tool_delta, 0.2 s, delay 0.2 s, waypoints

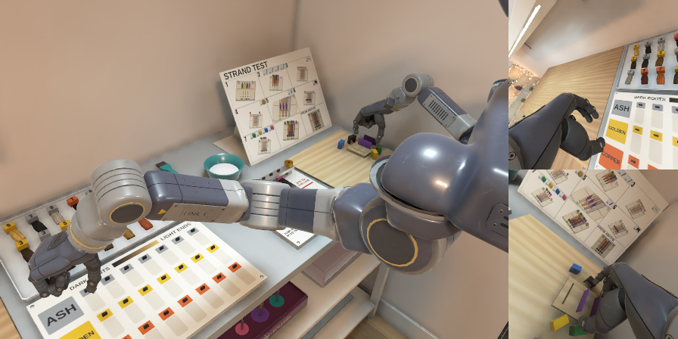R 396 629 1160, 0 100 0, -72 0 70, 44, tips 15 6 124, 15 86 125, 6 44 74, -10 40 66, -22 39 60. L -275 527 430, 0 100 0, 100 0 -2, 36, tips 16 -21 124, 24 -72 126, 6 -72 125, -10 -40 66, -22 -39 60. Base. Camera 692, 2 56 83, 100 -3 0

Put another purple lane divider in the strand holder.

R501500508500500500493t500505500i500494500m500500500r500500500l501500500 L500500500500500500501t500500500i500500500m500500500r500500499l501499500 B500501500
